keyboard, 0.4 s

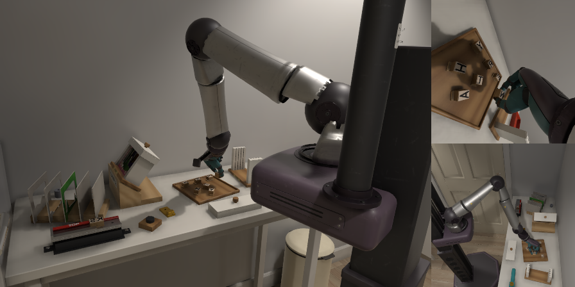R 27 469 1161, 42 85 32, -61 0 79, 8, tips 15 29 124, 16 61 126, 6 44 65, -10 41 58, -21 40 52. Base. Camera 533, 1 29 96, 100 -4 0

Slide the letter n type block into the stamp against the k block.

> a64 r6 s76 q36 x8 middle 0 1 -1 ring -1 1 -2 little 0 1 -1
